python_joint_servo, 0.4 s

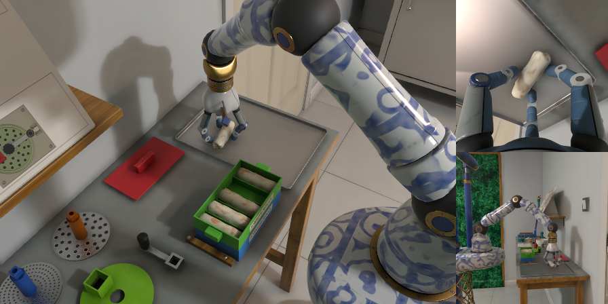R joints 3 49 -22 86 22 49 -42, 570 -162 23, 0 0 -100, 99 16 0, 51, tips 0 -33 147, 29 17 147, -29 17 147. Torso joints 524. Base. Camera 143 491 754, 37 -59 -72, -85 -52 -1
arm.servo_j([0.056, 0.857, -0.381, 1.495, 0.377, 0.857, -0.729])
arm.gripper.move(0.051)
arm.move_thumb(0.000, -0.033, 0.147)
arm.move_index(0.029, 0.017, 0.147)
arm.move_middle(-0.029, 0.017, 0.147)
torso.move(0.524)
base.move(0.000, 0.000, 0.000)

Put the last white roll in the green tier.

arm.gripper.move(0.045)
arm.move_thumb(0.000, -0.029, 0.147)
arm.move_index(0.025, 0.015, 0.147)
arm.move_middle(-0.024, 0.014, 0.147)
